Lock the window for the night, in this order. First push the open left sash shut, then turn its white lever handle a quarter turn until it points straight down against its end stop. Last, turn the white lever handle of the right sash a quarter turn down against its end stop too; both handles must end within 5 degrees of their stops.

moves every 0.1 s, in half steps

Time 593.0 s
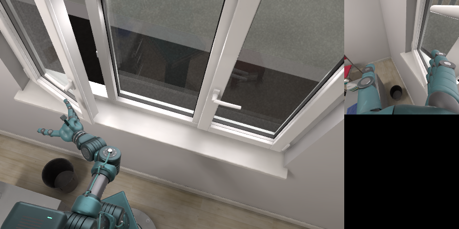C563 R400794390426528562564501577126t500424645i535574647m512574647r488574647l465574647

hold
R500502500500500497500t500503500i500496500m500496500r500496500l500496500
R500504503500502494500t500507500i500493500m500493500r500493500l500493500
R502510507497504486500t500510500i500490500m500490500r500490500l500490500
R502516513495506479500t500510499i500490499m500490499r500490499l500490499
R502520516492506471500t500509499i500490499m500490499r500490499l500490499
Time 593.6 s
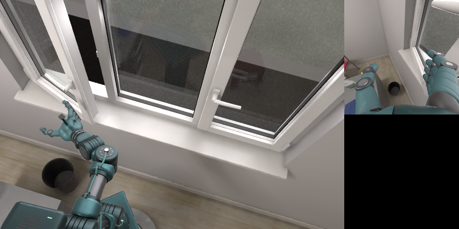C563 R401796391430535563566496575112t500433645i535563647m512563647r488563647l465563647

R503524517492508465500t500508500i500490500m500490500r500490500l500490500
R505526518492510462500t500507499i500489500m500489500r500489500l500489500
R505526518490510461500t500507499i500489500m500489500r500489500l500489500
R506526517490510461500t500507499i500488500m500488500r500488500l500488500
R506524517490510461500t500508500i500488500m500488500r500488500l500488500
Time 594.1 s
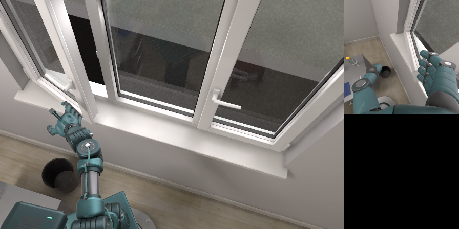C563 R402803396450559563567481572086t500443644i535547646m512547646r488547646l465547646

R505524515490512461500t500509500i500488500m500488500r500488500l500488500
R503524517490512461500t500510500i500488500m500488500r500488500l500488500
R503524514489512462500t500511500i500490500m500490500r500490500l500490500
R502524513489512462500t500512500i500495500m500495500r500495500l500495500
R500522511490512461500t500511500i500496500m500496500r500496500l500496500
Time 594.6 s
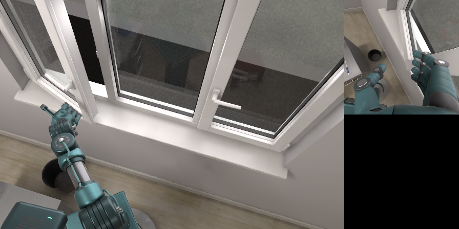C563 R403809399478577560565466568060t500454645i535532647m512532647r488532647l465532647

R499522510490512461500t500511500
R499522510490514461500t500511500
R500522508492514462500t500504500i500497500m500497500r500497500l500497500
R500522508492512462500t500514497i500493499m500493499r500493499l500493499
R500520508493512466500t500502500i500499500m500499500r500499500l500499500
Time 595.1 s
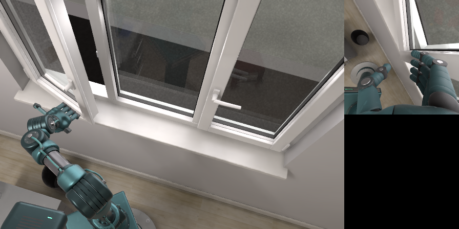C563 R404815401510584554558451565044t500465644i535528646m512528646r488528646l465528646

R499514507494510475500t500504499
R500508506497506483500t500500501i500503500m500503500r500503500l500503500
R500506503498504490500
R501502501
Ri500501500m500501500r500501500l500501500
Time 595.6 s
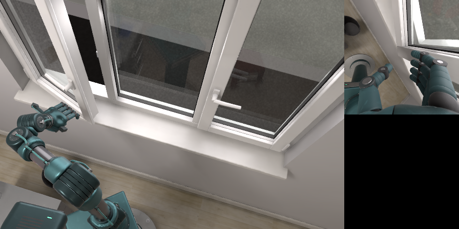C563 R404817402524583551554445564042t500468644i535529646m512529646r488529646l465529646

hold
hold
R506500508
R512500517
R521500525
R523500528
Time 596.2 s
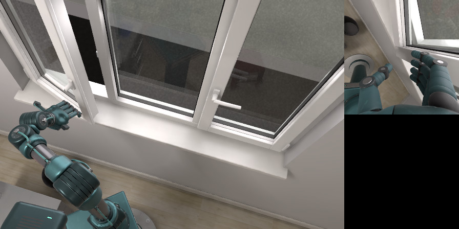C563 R406817405525583551555445563042t500469645i535529646m512529646r488529646l465529646

R525500532
R525498532
R527498533500494500500
R529498533500490500500
R534500540500486500500
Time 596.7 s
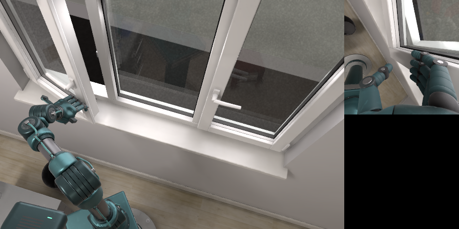C563 R413817413523583551552445565041t500469645i535529646m512528646r488528646l465529646

R535500544500484500500
R537500548500482500500m500502501r500502501
R537500551500482500500
R537500554500482500500
R533500553501482501500
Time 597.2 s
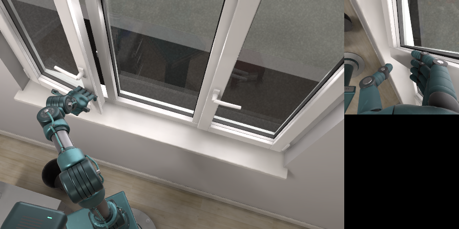C563 R422817425516583553542445572043t500469645i535529646m512529647r488530647l465529646

R528500546501484501500
R522500540500486500500
R517500532500488500500
R514500526500490500500r500500499
R512500522500492500500m500500499
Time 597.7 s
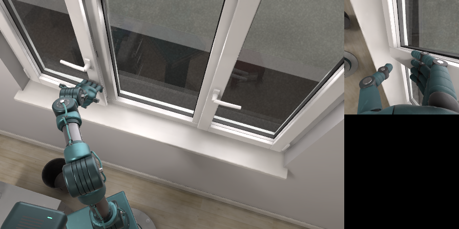C563 R427817434509583555533445577043t500469645i535529646m512530647r488530647l465529646

R509500520
R506500517501496501500
R506500514501496501500
R506500514500496500500r500500501
R506500514500496500500
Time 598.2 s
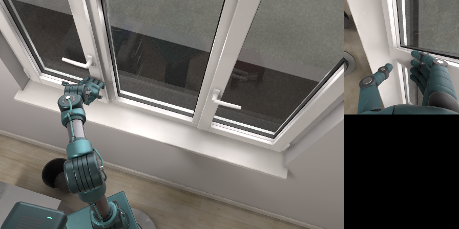C563 R429817438506583555530445578042t500469645i535529646m512529646r488529646l465529646

R505500513500496500500m500501501
R505500510500496500500
R505500510
R505500510500498500500
R503502508r500503499
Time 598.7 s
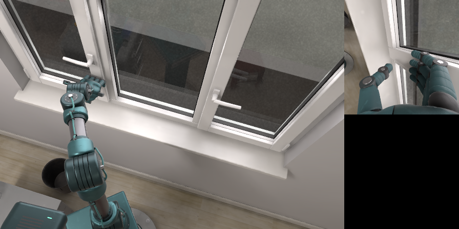C563 R430816440505583556528445579039t500469645i535529646m512526646r488526647l465528646

Rr500505500
Rm500505500r500507500
Rm500506501r500508501l500503501
Rm500507501r500509501
R500502500500500500500m500508501r500509501l500503501
R497502492503500497500r500510502
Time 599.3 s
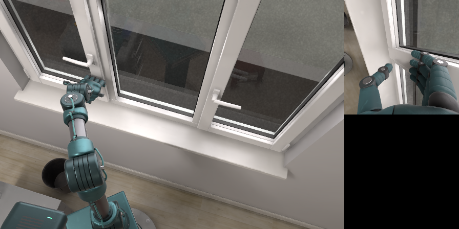C563 R430816440505582557528444578040t500469645i535529646m512527647r488526646l465529647

R491496475510500495500m500508500r500510501l500502500
R482484455517500491500m500504500l500500499
R474462448525498491500m500498500r500498500l500499500
R467438456531498488500m500496500r500495500l500499500
R464416466536498488500
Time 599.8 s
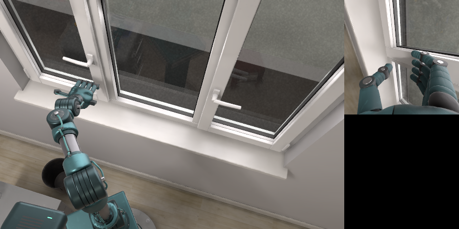C563 R424807431511568572522428565045t500469645i535529646m512531647r488532647l465530647

R461406474536498488500
R463398479538498486500
R463398481538500486500
R464402486539500487500
R467406494539500487500
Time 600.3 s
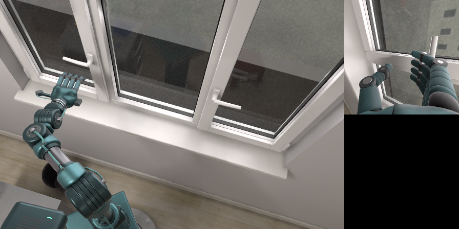C563 R415782426516540590512409539044t500469645i535529646m512530647r488530647l465530647

R475416509536500488500
R481432526532502489500
R488452536525502491500
R494470536517500494500
R499486524511500497500
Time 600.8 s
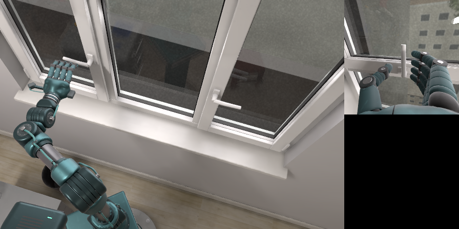C563 R411768432519520596505402519044t500469645i535529646m512530647r488530647l465530647

hold
hold
hold
hold
R500502508t500504500i500497501m500496500r500495500l500496500
R503504517t500506500i500496501m500494500r500494500l500495500
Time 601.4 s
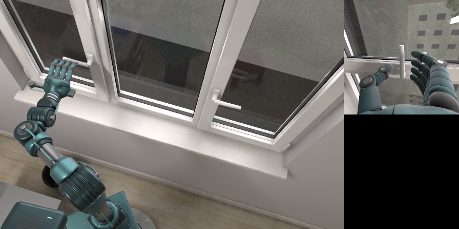C563 R412768433519517597505401516043t500469645i535529646m512530647r488530647l465530647

R504506525i500495500r500494500l500495500
R505504530t500506500i500494500m500494500r500494500l500495500
R505506532t500506500i500494500m500494500r500494500l500495500
R508506532t500506500i500494500m500494500r500494500l500495500
R505506527t500506500i500494500m500494500r500494500l500495500
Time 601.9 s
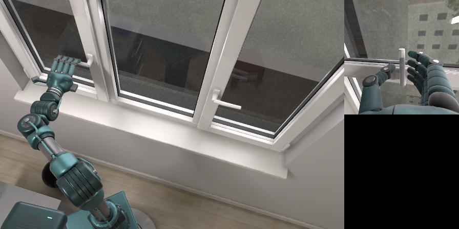C563 R413769440519517597505401516027t500476645i535522647m512521647r488521647l465522647

R505504521t500506500i500494500m500494500r500494500l500495500
R502502513t500506500i500494500m500494500r500494500l500495500
Rt500506500i500494500m500494500r500493500l500495500
Rt500506500i500499500m500499500r500493500l500495500
Rt500506500i500500499m500500499r500499499l500495500
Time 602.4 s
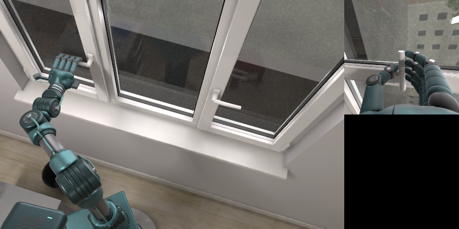C563 R414769444519517597505401516013t500483645i535515648m512515648r488514648l465514647

Rt500501500l500495500
Rt500506498i500496499m500496499r500494498l500498499
Rt500516492i500490497m500490497r500488496l500494497
Rt500526485i500486495m500486495r500484494l500490495
Rt500529483i500485495m500486495r500484494l500488495
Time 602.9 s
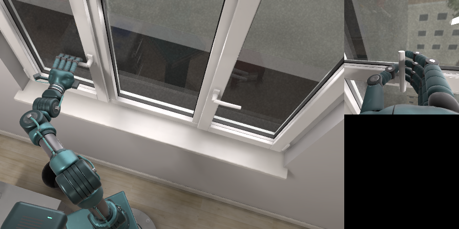C563 R413769444519517597505401516009t500486644i535514647m512514647r488512647l465512646

hold
Rt500526485i500486495m500487495l500492497
Rt500519489i500490496m500493497r500492497l500496499
Rt500517490i500496499m500493498
hold
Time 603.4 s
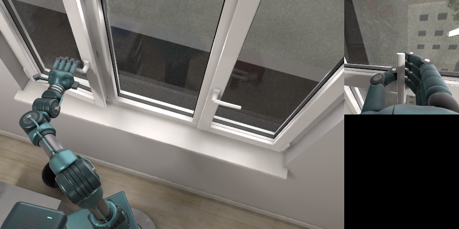C563 R413770444519517597505401516000t500498639i535500642m512505644r488504645l465500641

R501496501499500499500t500517490r500491496l500499500
R501498501497500494500i500499500m500492497r500490496
R503502503497500489500t500517489
R503508503494500480500l500499500
R504516504491500475500i500499500
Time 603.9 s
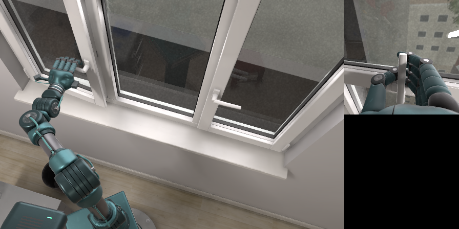C563 R413771444520517596497402518000t500500639i535498642m512505645r488504645l465499641

R503522503489500468500t500516490r500489496
R504526501488500464500i500497498m500491496l500499500
R506530500487500461500t500515490i500493497r500488495
R508534500487500461500
R508532500489500465500l500498500
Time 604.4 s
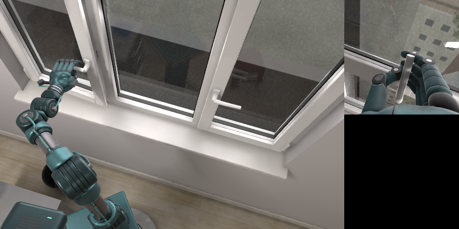C563 R414774445526519595470408526000t500502638i535507645m512506645r488504646l465501642

R506524500492498479500l500496499
hold
hold
R500500500500500500500
hold
